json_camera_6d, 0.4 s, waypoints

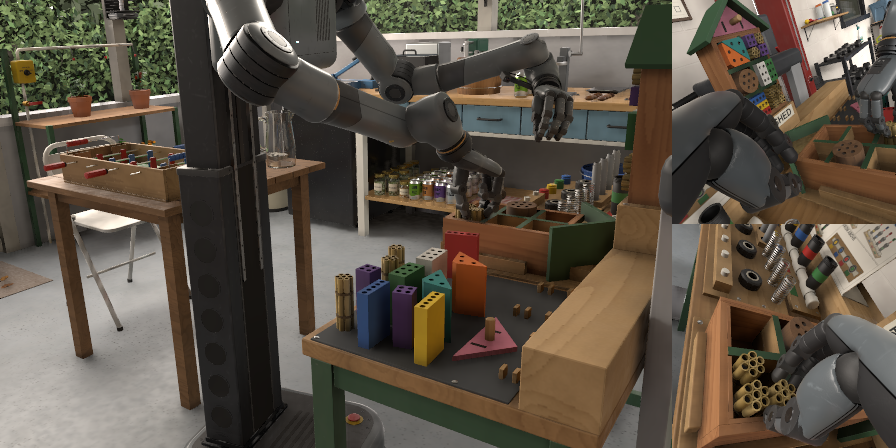R 268 -27 1214, 4 94 35, 93 -17 34, 23, tips 17 26 123, 25 65 125, 6 65 124, -13 41 62. L 446 -197 1368, -24 95 -19, -18 14 97, 10, tips 17 -34 123, 25 -60 124, 6 -60 125, -14 -60 121. Base. Camera 441, -3 -96 -29
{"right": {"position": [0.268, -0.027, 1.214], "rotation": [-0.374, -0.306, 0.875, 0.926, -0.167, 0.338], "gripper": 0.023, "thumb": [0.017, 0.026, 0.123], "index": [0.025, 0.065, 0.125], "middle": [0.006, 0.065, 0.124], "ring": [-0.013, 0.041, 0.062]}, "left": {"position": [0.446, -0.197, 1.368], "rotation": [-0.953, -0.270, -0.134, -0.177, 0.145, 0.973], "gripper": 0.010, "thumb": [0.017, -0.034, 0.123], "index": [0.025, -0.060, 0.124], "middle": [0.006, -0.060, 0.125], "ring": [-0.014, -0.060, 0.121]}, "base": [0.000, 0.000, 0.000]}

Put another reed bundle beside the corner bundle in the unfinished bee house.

{"right": {"position": [0.268, -0.028, 1.214], "rotation": [-0.380, -0.303, 0.874, 0.924, -0.171, 0.343], "gripper": 0.020, "thumb": [0.017, 0.027, 0.123], "index": [0.025, 0.064, 0.124], "middle": [0.006, 0.064, 0.124], "ring": [-0.013, 0.041, 0.062]}, "left": {"position": [0.446, -0.196, 1.368], "rotation": [-0.953, -0.271, -0.134, -0.178, 0.145, 0.973], "gripper": 0.010, "thumb": [0.016, -0.034, 0.124], "index": [0.024, -0.060, 0.125], "middle": [0.006, -0.060, 0.125], "ring": [-0.014, -0.061, 0.121]}, "base": [0.000, 0.000, -0.001]}
